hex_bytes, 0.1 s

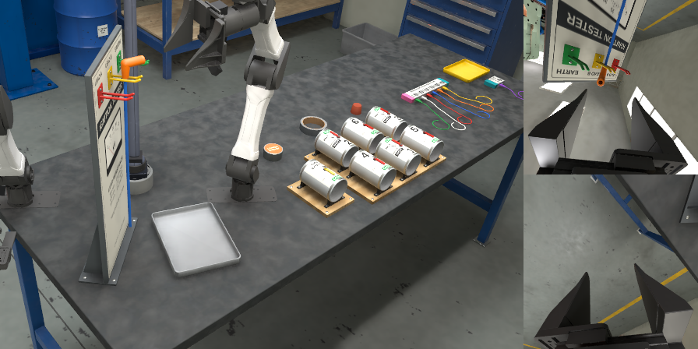R -492 924 898, 0 100 1, 99 0 14, 75. L -122 536 1128, -74 10 -66, 67 13 -73, 75. Camera 1041, 6 59 81, 100 -9 0

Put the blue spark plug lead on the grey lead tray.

8008008008008008000007C17EB80E81F7C1823000
